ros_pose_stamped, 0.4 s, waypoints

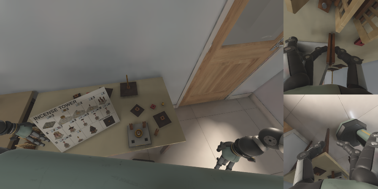R 262 -420 113, 0 1 -100, -96 28 0, 30, tips 0 -25 145, 23 101 131, 0 23 146, -23 100 131. L 310 683 64, 24 -34 -91, 81 59 -1, 14, tips 0 17 144, 23 -89 139, 0 -14 145, -23 -88 140. Base. Camera 124 7 849, 57 5 -82, 9 -100 0
right_pose: {position: {x: 0.2621, y: -0.4200, z: 0.1134}, orientation: {x: -0.601, y: 0.799, z: 0.003, w: 0.001}}
right_gripper: {position: 0.0296}
right_thumb: {thumb_x: 0.0000, thumb_y: -0.0246, thumb_z: 0.1447}
right_index: {index_x: 0.0230, index_y: 0.1007, index_z: 0.1310}
right_middle: {middle_x: 0.0000, middle_y: 0.0227, middle_z: 0.1462}
right_ring: {ring_x: -0.0230, ring_y: 0.1003, ring_z: 0.1313}
left_pose: {position: {x: 0.3097, y: 0.6829, z: 0.0645}, orientation: {x: 0.442, y: 0.871, z: -0.100, w: 0.190}}
left_gripper: {position: 0.0136}
left_thumb: {thumb_x: 0.0000, thumb_y: 0.0174, thumb_z: 0.1442}
left_index: {index_x: 0.0230, index_y: -0.0892, index_z: 0.1391}
left_middle: {middle_x: 0.0000, middle_y: -0.0139, middle_z: 0.1455}
left_ring: {ring_x: -0.0230, ring_y: -0.0879, ring_z: 0.1403}
base: {forward: 0.0000, left: 0.0000, turn_left: 0.000}

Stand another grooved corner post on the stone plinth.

right_pose: {position: {x: 0.2626, y: -0.4195, z: 0.1136}, orientation: {x: -0.601, y: 0.799, z: 0.003, w: 0.001}}
right_gripper: {position: 0.0292}
right_thumb: {thumb_x: 0.0000, thumb_y: -0.0243, thumb_z: 0.1447}
right_index: {index_x: 0.0230, index_y: 0.1029, index_z: 0.1288}
right_middle: {middle_x: 0.0000, middle_y: 0.0232, middle_z: 0.1464}
right_ring: {ring_x: -0.0230, ring_y: 0.1035, ring_z: 0.1281}
left_pose: {position: {x: 0.2975, y: 0.6835, z: 0.0945}, orientation: {x: 0.443, y: 0.870, z: -0.101, w: 0.190}}
left_gripper: {position: 0.0003}
left_thumb: {thumb_x: 0.0000, thumb_y: -0.0024, thumb_z: 0.1357}
left_index: {index_x: 0.0230, index_y: -0.0793, index_z: 0.1446}
left_middle: {middle_x: 0.0000, middle_y: 0.0142, middle_z: 0.1313}
left_ring: {ring_x: -0.0230, ring_y: -0.0805, ring_z: 0.1442}
base: {forward: 0.0000, left: -0.0001, turn_left: 0.000}
